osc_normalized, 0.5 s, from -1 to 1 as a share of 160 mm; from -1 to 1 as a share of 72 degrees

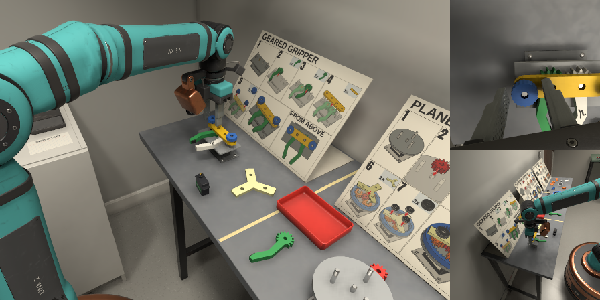R 624 178 87, 0 -1 -100, 5 -100 1, 40. Camera 123 -422 568, 54 58 -61, 75 -66 3

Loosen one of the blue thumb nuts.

[0.004, -0.003, -0.001, 0.001, -0.006, -0.747, 0.27]
